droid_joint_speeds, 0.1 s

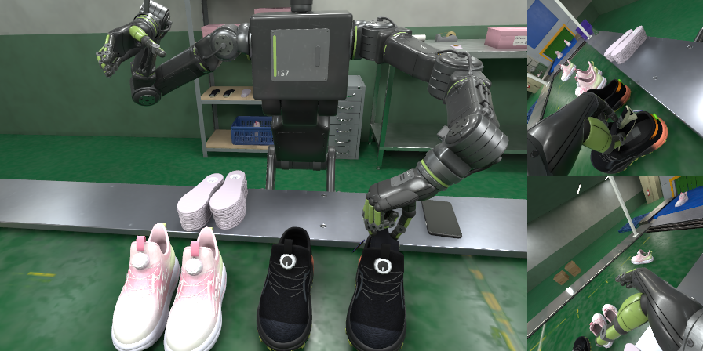R joints -2 61 47 144 -118 83 -71, 395 -347 395, 72 56 -40, 60 -80 -5, 96, tips 15 -12 123, 21 106 124, 4 106 125, -13 107 122, -28 104 102. L joints 81 26 -86 41 122 -80 -89, 592 180 110, 3 -2 -100, 15 99 -1, 12, tips 16 -28 125, 16 -66 125, 6 -44 72, -10 -41 64, -21 -39 58. Torso joints 397. Camera 1147 39 513, -88 -13 -46, -13 99 -3

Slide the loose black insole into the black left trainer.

[0.00, 0.01, -0.01, 0.00, 0.00, 0.00, 0.00, 0.00, 0.000, 0.000, 0.000, 0.000, 0.000, 0.000, 0.000, 0.000, 0.000, 0.000, 0.000, 0.000, 0.000, 0.000, 0.000, -0.07, -0.03, 0.06, -0.09, -0.03, 0.15, -0.19, 0.87, 0.000, 0.000, 0.000, 0.002, 0.001, 0.012, 0.001, 0.002, 0.013, 0.000, 0.000, 0.000, 0.000, 0.000, 0.000, 0.000]
